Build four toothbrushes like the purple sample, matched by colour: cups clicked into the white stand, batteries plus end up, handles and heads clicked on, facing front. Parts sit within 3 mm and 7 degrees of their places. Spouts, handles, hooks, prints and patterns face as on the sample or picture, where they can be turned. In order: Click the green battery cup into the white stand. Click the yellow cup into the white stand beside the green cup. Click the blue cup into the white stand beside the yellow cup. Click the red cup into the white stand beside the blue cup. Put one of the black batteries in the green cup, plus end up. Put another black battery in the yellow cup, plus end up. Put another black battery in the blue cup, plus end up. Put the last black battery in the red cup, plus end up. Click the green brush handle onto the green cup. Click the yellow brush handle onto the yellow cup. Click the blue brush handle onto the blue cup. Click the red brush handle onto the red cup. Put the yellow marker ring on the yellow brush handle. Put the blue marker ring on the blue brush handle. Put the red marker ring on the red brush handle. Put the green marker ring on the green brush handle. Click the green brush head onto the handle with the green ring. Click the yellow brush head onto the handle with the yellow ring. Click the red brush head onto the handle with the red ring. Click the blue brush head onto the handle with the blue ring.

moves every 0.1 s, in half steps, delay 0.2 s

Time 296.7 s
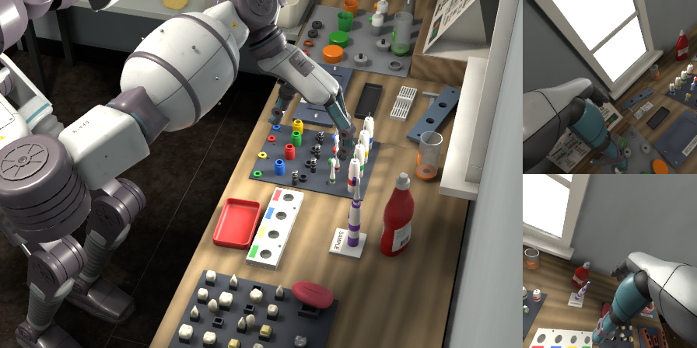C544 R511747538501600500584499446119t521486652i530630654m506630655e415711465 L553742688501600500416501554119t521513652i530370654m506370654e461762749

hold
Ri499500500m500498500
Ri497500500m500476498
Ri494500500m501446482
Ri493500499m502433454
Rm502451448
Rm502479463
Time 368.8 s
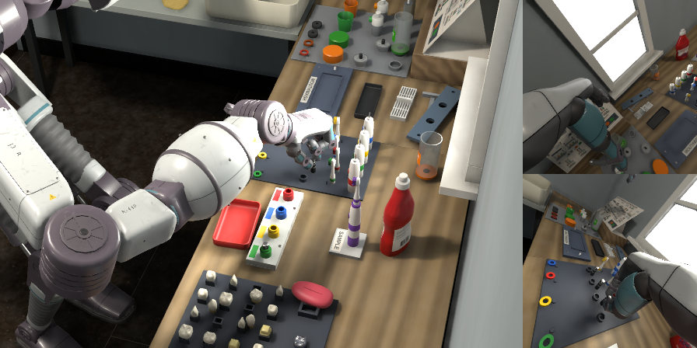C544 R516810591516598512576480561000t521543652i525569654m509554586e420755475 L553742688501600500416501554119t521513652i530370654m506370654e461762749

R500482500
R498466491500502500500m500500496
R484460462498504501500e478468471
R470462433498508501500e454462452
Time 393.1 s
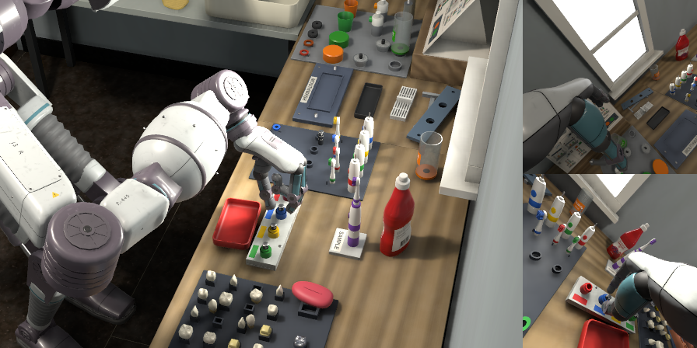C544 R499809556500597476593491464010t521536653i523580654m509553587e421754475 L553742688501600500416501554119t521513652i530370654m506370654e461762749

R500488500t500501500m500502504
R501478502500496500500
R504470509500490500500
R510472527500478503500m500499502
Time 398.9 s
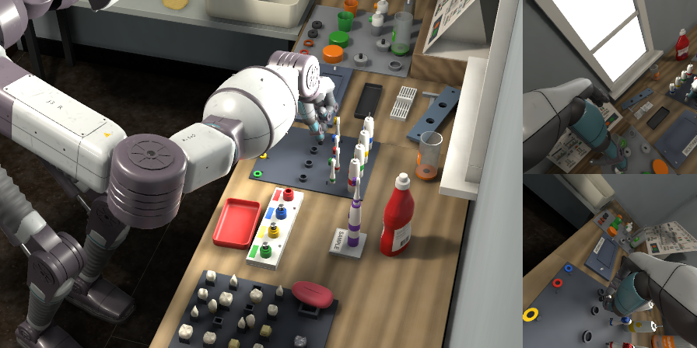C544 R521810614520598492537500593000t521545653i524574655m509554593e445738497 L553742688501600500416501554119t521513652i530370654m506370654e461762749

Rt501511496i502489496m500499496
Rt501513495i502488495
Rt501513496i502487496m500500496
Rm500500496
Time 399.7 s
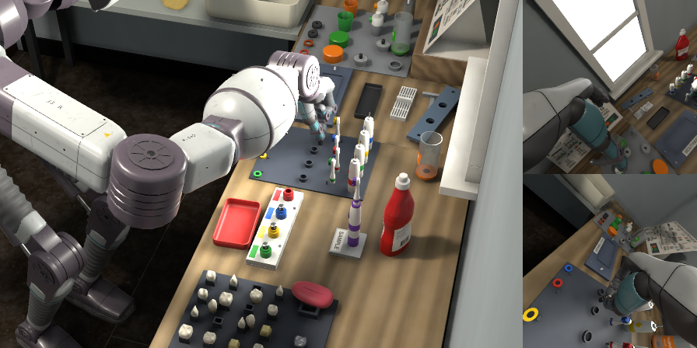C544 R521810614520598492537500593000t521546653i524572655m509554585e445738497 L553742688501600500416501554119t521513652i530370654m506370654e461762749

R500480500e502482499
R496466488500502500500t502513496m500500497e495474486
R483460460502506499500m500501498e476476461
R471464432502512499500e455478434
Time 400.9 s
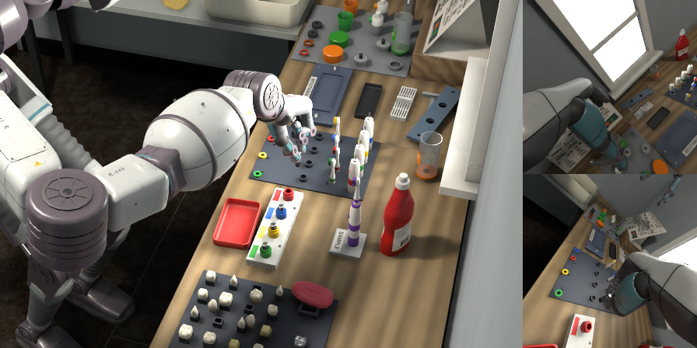C544 R506796576520598492555495584000t521546653i524572655m509556578e416730466 L553742687501600500416501554119t521513652i530370654m506370654e461762749

R487528470500506500500
R496526491500504500500
R502516499
R500506500
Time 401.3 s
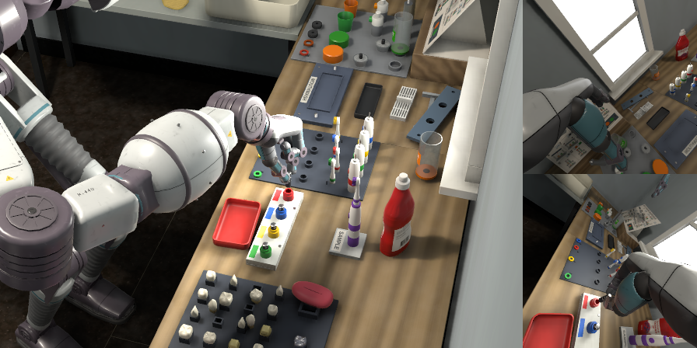C544 R502800568520598492559495580000t521546653i524572655m509556578e409733461 L553742688501600500416501554119t521513652i530370654m506370654e461762749

hold
Rt503512496
hold
hold
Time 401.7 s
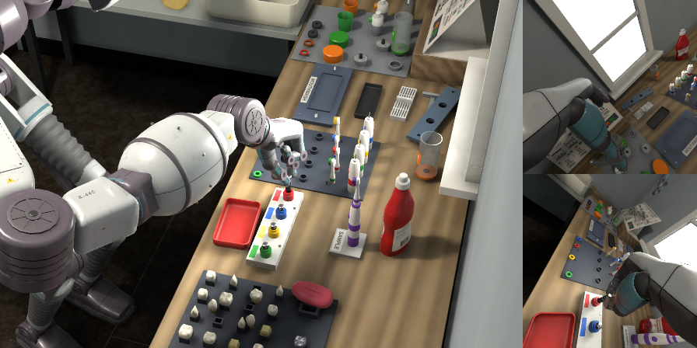C544 R502801568520598492559495580000t521546653i524572655m509556578e409733461 L553742688501600500416501554119t521513652i530370654m506370654e461762749

hold
R500504500503500500500
R500508500506500501500
R499510498
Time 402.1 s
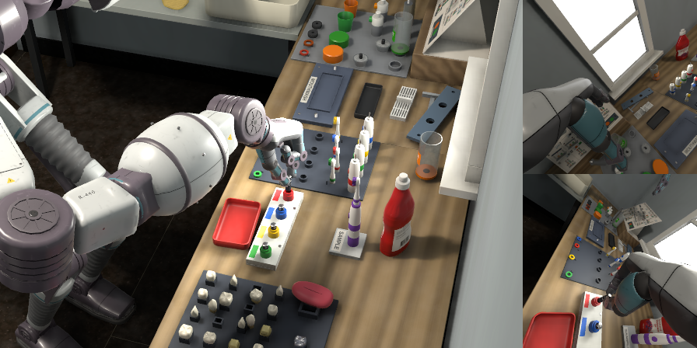C544 R502801568520598492559494580000t522546653i524572655m509556578e409734461 L553742688501600500416501554119t521513652i530370654m506370654e461762749

R500508500
R500510500
R500512500
R500496500
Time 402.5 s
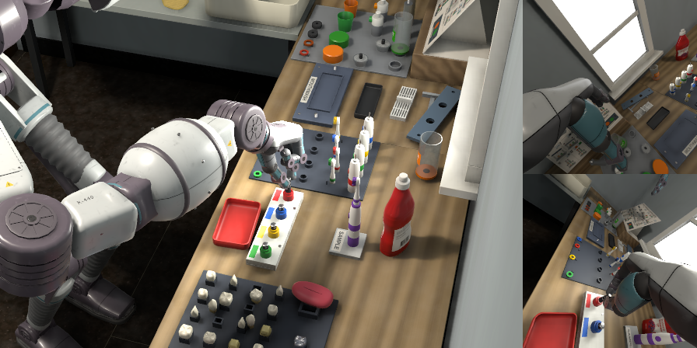C544 R502803568520598494559493580000t522546653i524572655m509556578e408736461 L553742688501600500416501554119t521513652i530370654m506370654e461762749

hold
hold
hold
hold
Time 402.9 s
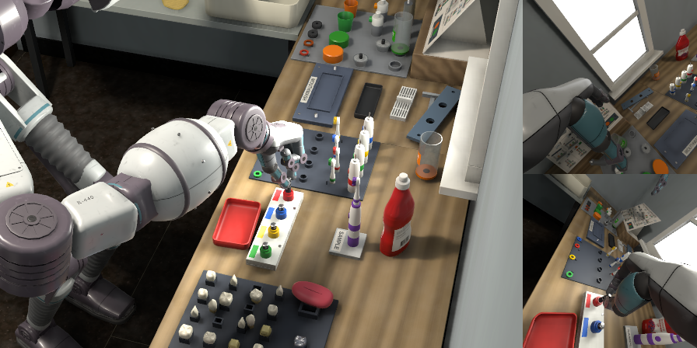C544 R502802568520598494559493580000t522546653i524572655m509556578e408735461 L553742688501600500416501554119t521513652i530370654m506370654e461762749

hold
R500498500
R500496500
R500494500
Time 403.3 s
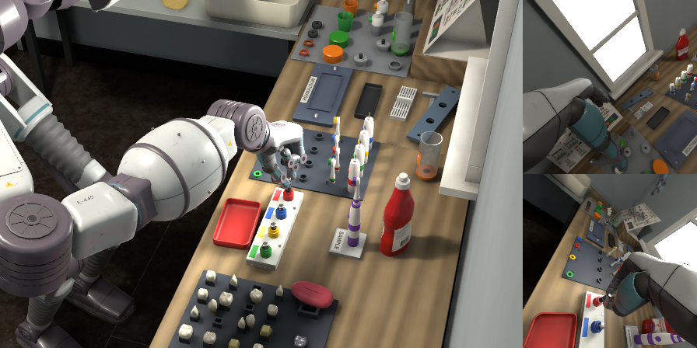C544 R502802568520598494559493580000t522546653i524572655m509556578e408735461 L553742688501600500416501554119t521513652i530370654m506370654e461762749

R503498500498500501500
R503502500
R503506500
R500510500
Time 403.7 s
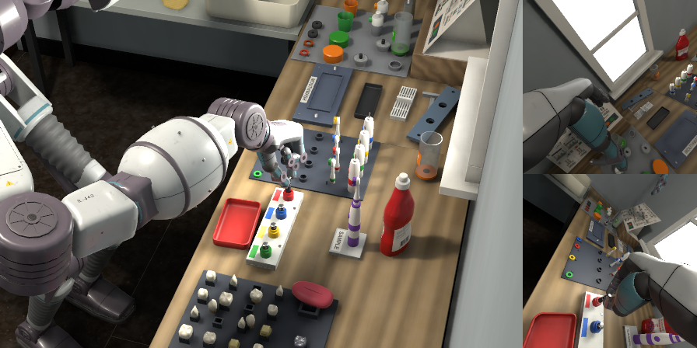C544 R503802568519598493559494580000t522546653i524572655m509556578e408735461 L553742688501600500416501554119t521513652i530370654m506370654e461762749

R500510500
R500510500
R500510500
R500512500
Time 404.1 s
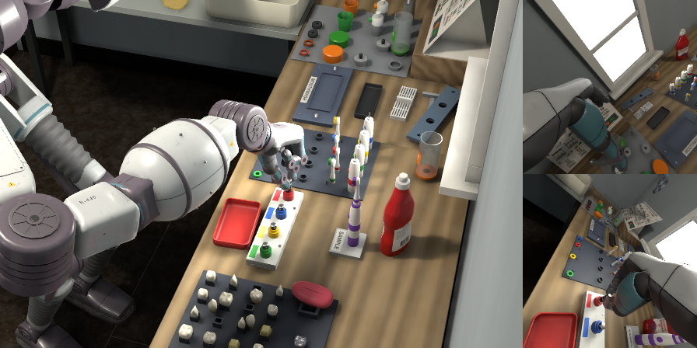C544 R503804568519598493559494580000t522546653i524572655m509556578e408736461 L553742688501600500416501554119t521513652i530370654m506370654e461762749

R500512500
R500510500
R500510500
R500510500
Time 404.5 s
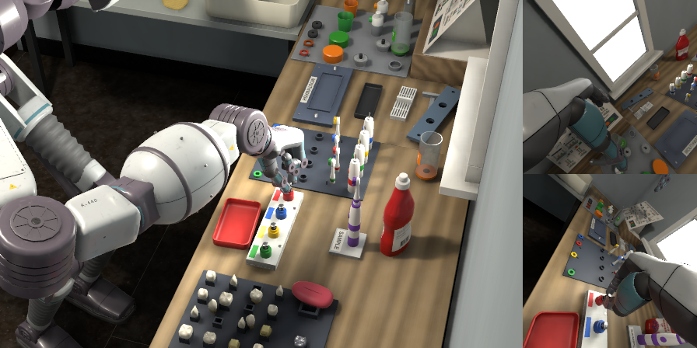C544 R503806568519598493559494580000t522546653i524572655m509556578e408738462 L553742688501600500416501554119t521513652i530370654m506370654e461762749

R500510500
R500510500
R500510500
R500508500
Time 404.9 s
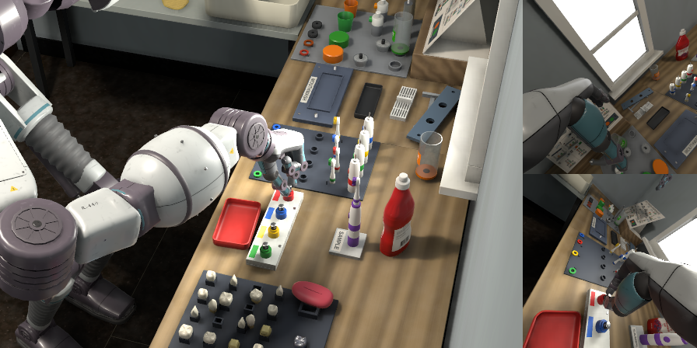C544 R503808568519598493559494580000t522546653i524572655m509556578e408739462 L553742688501600500416501554119t521513652i530370654m506370654e461762749

hold
hold
hold
hold
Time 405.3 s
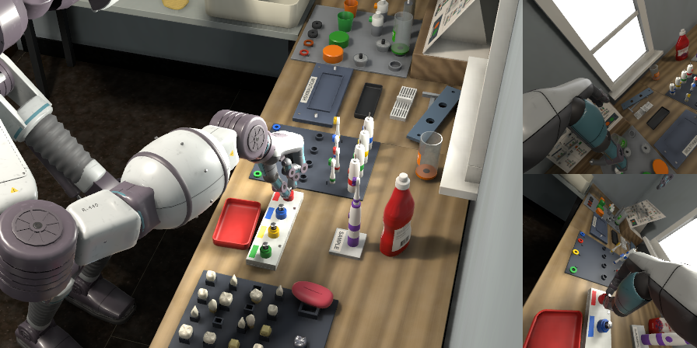C544 R503809568519598493559494580000t522546653i524572655m509556578e408740462 L553742688501600500416501554119t521513652i530370654m506370654e461762749

hold
R500502500t502506498i501494498
Rt500499500i500499500
Ri500501500
hold
Rt500499500i500501500
Ri500501500
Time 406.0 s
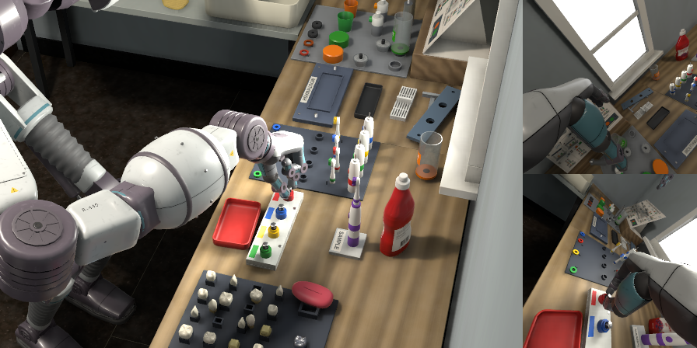C544 R503809568519598493559494580000t521544653i524574655m509556578e408740462 L553742688501600500416501554119t521513652i530370654m506370654e461762749

Rt500494500i499505500m500500501
Rt500489500i498510500m500501504
Rt500487500i498510500m500498508
Rt500493500i499505500m500498510
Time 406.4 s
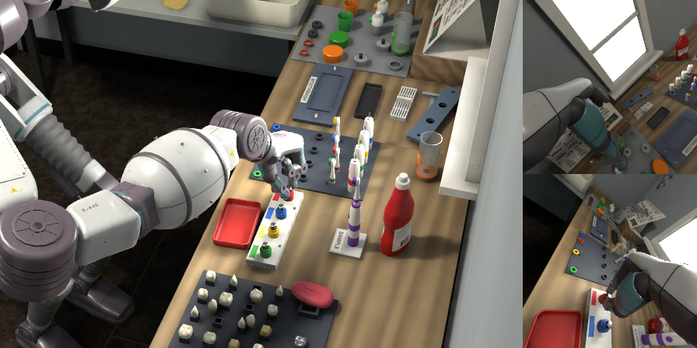C544 R503809568519598493559494580008t521539653i523579655m509556580e408740462 L553742688501600500416501554119t521513652i530370654m506370654e461762749

Ri500501500m500499506
Rm500501504
R500498500m500500503
R500494500m500499504
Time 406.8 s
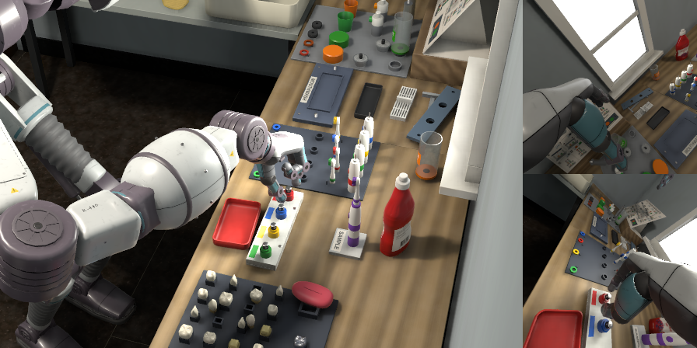C544 R503809568519598493559494580017t521532653i523584655m509555589e408740462 L553742688501600500416501554119t521513652i530370654m506370654e461762749

R500484500m500500502
R500470500500502500500m500500502e503478498
R508450504502510503500e511468502
R523430510504522505500
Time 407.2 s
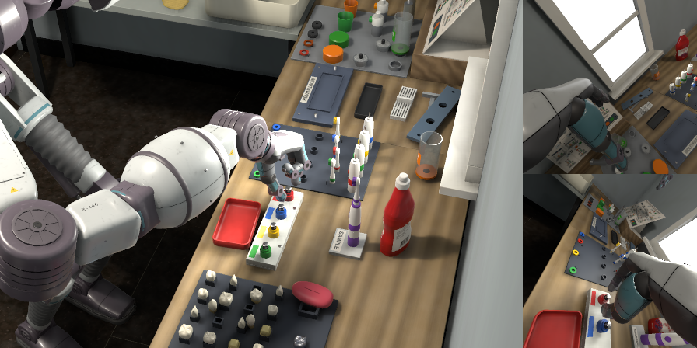C544 R503806568519598493560494580017t521532653i523584655m509554592e408738462 L553742687501600500416501554119t521513652i530370654m506370654e461762749

R545426524506532508500
R572438539506536508500
R589454548506538508500e583486560
R597466552506538508500e587486570
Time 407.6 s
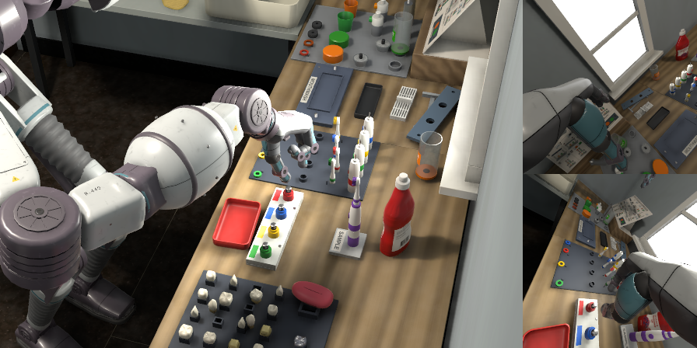C544 R509793571514599494572494569016t521532653i523584655m509554593e417733466 L552742687501600500416501554119t521513652i530370654m506370654e461762749

R600472553506538508500e586488575
R600478553506538508500e583496580
R586498545505534506500e568506574
R562532533504530505500e547522560
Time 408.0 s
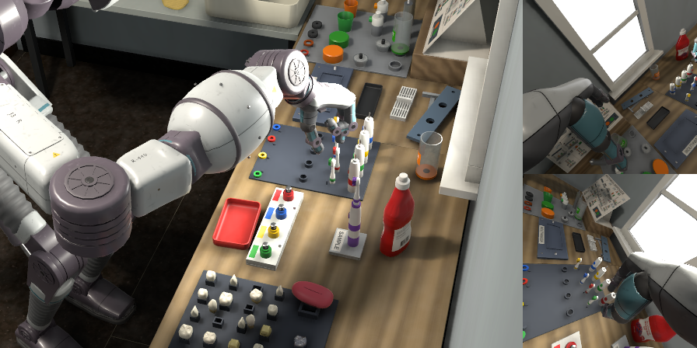C544 R528786582505600496588497547016t521532653i523584655m509554593e435730482 L553742688501600500416500554119t521513652i530370654m506370654e461762749

R537552520504524502500e526532538
R516548508503516500500
R503532500
R499514498
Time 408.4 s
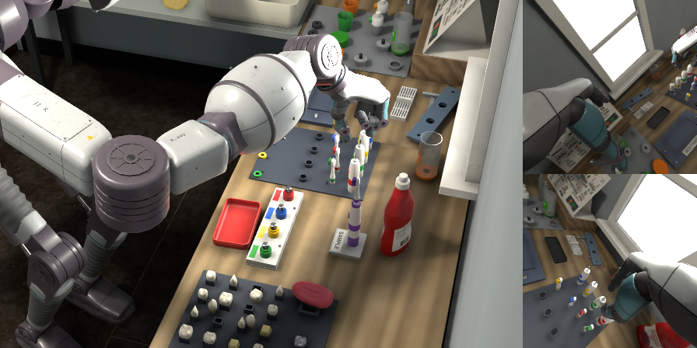C544 R540793589500600500596500527016t521532653i523584655m509554593e442735491 L553742688501600500416501554119t521513652i530370654m506370654e461762749

R500504500
hold
hold
hold
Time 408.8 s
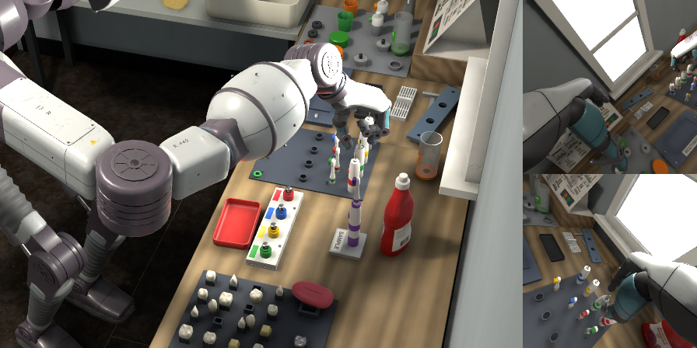C544 R540795589500600500596500527016t521532653i523584655m509554593e442737491 L553742688501600500416501554119t521513652i530370654m506370654e461762749

hold
R500504500
R500508500
R500510500
R500510500
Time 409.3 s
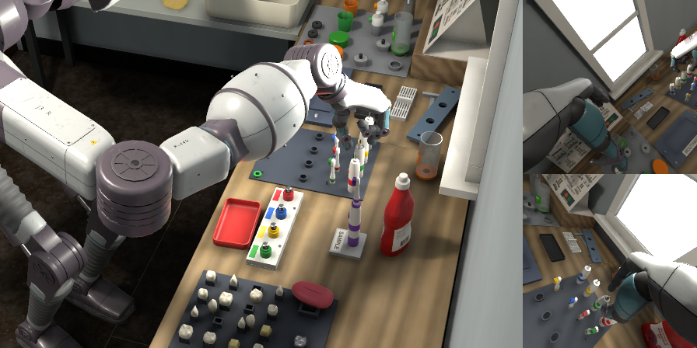C544 R540796589500600500596500527016t521532653i523584655m509554593e441737491 L553742688501600500416501554119t521513652i530370654m506370654e461762749

R500510500
R500510500
R500508500
R500508500
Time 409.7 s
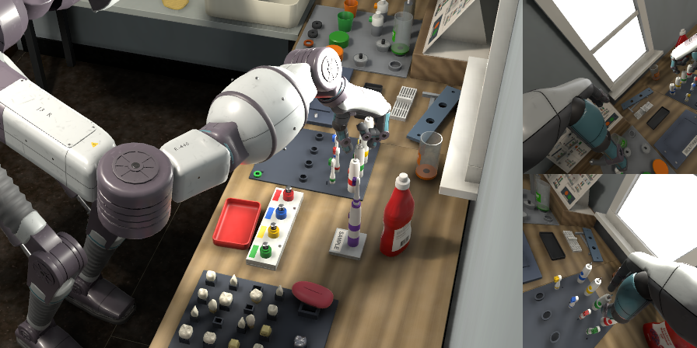C544 R540798589500600500596500527016t521532653i523584655m509554593e441738491 L553742688501600500416501554119t521513652i530370654m506370654e461762749

R500508500
R500508500
R500506500500502500500
hold
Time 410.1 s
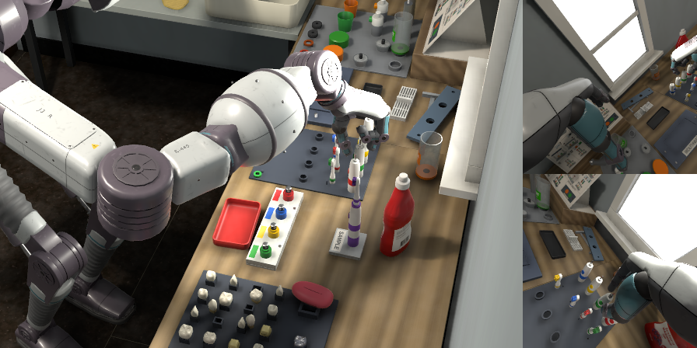C544 R540800589500600500596500527016t521532653i523584655m509554593e441739491 L553742688501600500416501554119t521513652i530370654m506370654e461762749

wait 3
Rt500503500i500496500
Rt500504500i500495500
R502500499i500495500
Rt500503500i501495500
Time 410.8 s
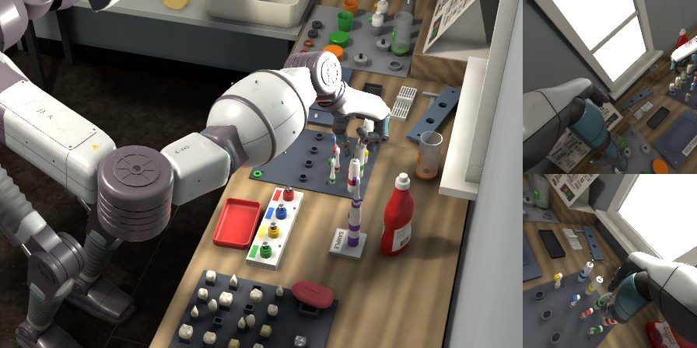C544 R540800589500600500597500526013t521534653i523581655m509554593e441740492 L553742688501600500416501554119t521513652i530370654m506370654e461762749

Rt500503500i501495500
Rt500503500i501495500
Rt500503500i500495500
Ri500496499
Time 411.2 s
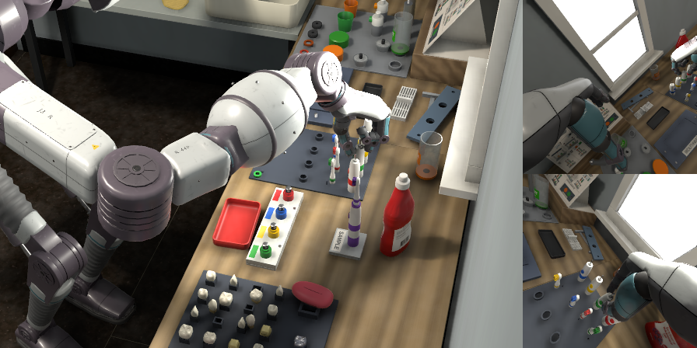C544 R540800588500600500597500526007t521537653i524576655m509554593e441740492 L553742688501600500416501554119t521513652i530370654m506370654e461762749

Rt501509497i502490496m500500497
Rt502517495i503483494m500499496
Rt502519494i503482493
Rt502519494m500500496
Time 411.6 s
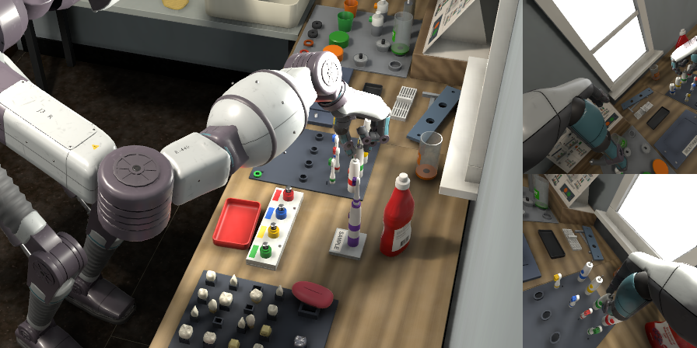C544 R540800588500600500597500526005t521538653i524573654m509554591e441740492 L553742688501600500416501554119t521513652i530370654m506370654e461762749

Rm500500496
Ri503482494m500500496
Rm500500496
R500492500
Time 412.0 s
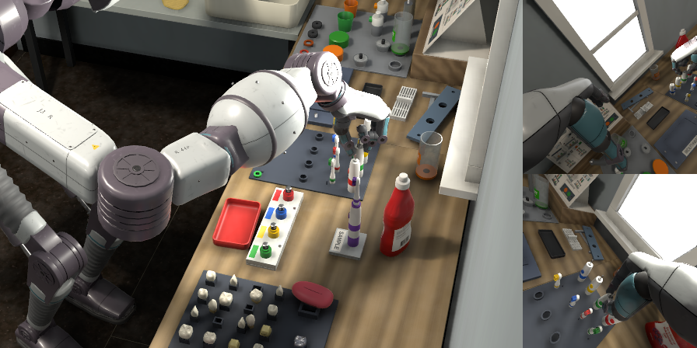C544 R540800588500600500597500526004t521539653i524573654m509554586e441740492 L553742688501600500416501554119t521513652i530370654m506370654e461762749

R500478500m500500496
R499454498e502468496
R496430498m500500497e502454493
R487412492e496446485
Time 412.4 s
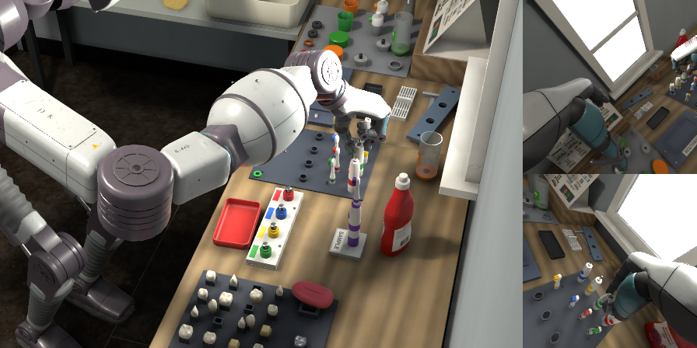C544 R540796588500600499597500526004t521539653i524573655m509554581e441737491 L553742688501600500416501554119t521513652i530370654m506370654e461762749

R474408482m500501498e486450475
R455418466500502503500e472452459
R434442452e455466444
R420470443e441482434
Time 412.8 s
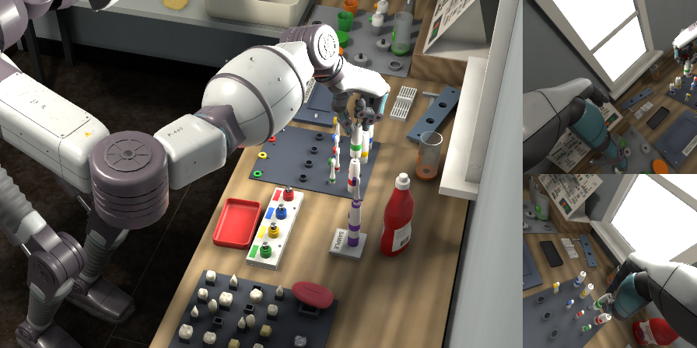C544 R536780586501600499597499526004t521539653i524573655m509555579e438727486 L553742688501600500416501554119t521513652i530370654m506370654e461762749

R414492439e431496432
R415506434500502503500e423502430
R419514428e421506434
R427514422e414506435
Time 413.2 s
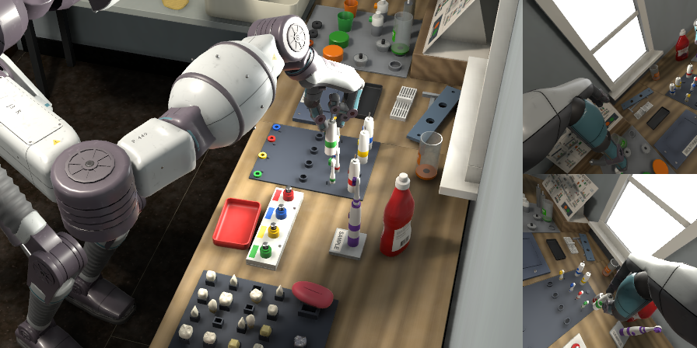C544 R520774574500600499597500525004t521539653i524573655m509555579e425725472 L553742687501600500416501554119t521513652i530370654m506370654e461762749

R432518416e408508437
R442514409500502503500e407506442
R448516404e406506448
R455516404e405504454
